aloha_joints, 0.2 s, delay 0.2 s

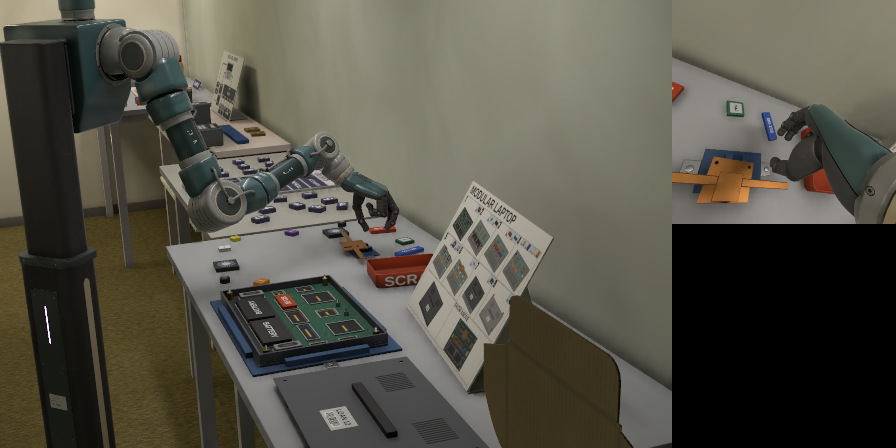R joints -4 23 21 100 -11 -78 53, 420 -507 77, 4 -10 -99, 36 -93 10, 36, tips 15 21 124, 23 72 126, 6 72 125, -10 40 66, -21 39 59. Torso joints 813. Base. Camera -1529 -1382 704, 86 43 -28, 44 -90 -4
[-0.068, 0.405, 0.362, 1.754, -0.185, -1.353, 0.929, 0.37, 0.015, 0.021, 0.124, 0.023, 0.072, 0.126, 0.006, 0.072, 0.125, -0.010, 0.040, 0.066, -0.021, 0.039, 0.059, 0.813, 0.000, 0.000, 0.000]

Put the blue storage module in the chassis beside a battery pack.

[0.213, 0.369, 0.351, 1.473, -0.387, -1.552, 1.174, 0.37, 0.015, 0.021, 0.125, 0.024, 0.073, 0.125, 0.006, 0.072, 0.125, -0.010, 0.041, 0.065, -0.021, 0.039, 0.059, 0.813, 0.000, 0.000, 0.000]
